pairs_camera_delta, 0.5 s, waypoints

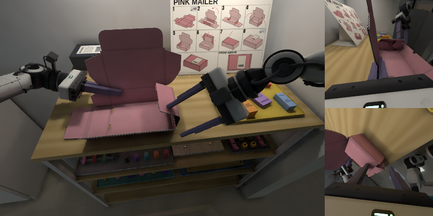R 46 32 441, -72 43 55, 42 89 -15, 79. L -158 -57 548, 95 16 26, 12 59 -80, 3. Head -8 48. Camera 424, 0 -67 -74

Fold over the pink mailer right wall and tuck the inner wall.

R: position x=+5 y=+10 z=-5 rotation rx=-8.5 ry=-2.6 rz=+18.4 grip=-1 | L: position x=-1 y=+0 z=+2 rotation rx=+0.4 ry=-0.4 rz=-0.1 grip=-3 | head pan=+0.0 tilt=-0.1
